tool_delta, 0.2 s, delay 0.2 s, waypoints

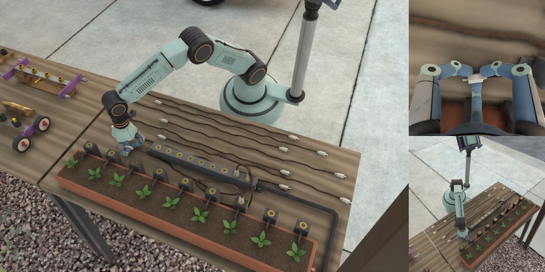R -334 1049 822, 1 100 0, 70 0 -72, 18, tips 0 -17 131, 13 7 131, -16 9 132. Base. Camera 1908, -3 77 64, 100 3 0

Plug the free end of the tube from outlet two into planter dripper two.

R501501506500500500486t500501500i495500498m508497495 B499500500
